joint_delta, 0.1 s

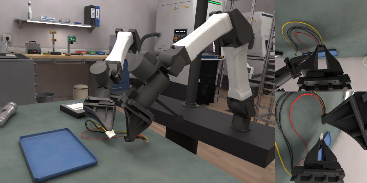R joints 33 42 88 -3 79 82, 525 96 48, 55 59 -59, 40 44 81, 7. L joints 15 21 104 20 81 -6, 494 163 43, 52 -29 -80, 42 90 -6, 22. Camera 884 602 312, -66 -72 -23, -74 66 6

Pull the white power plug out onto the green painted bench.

R510523484488511509493 L483523510461501489490
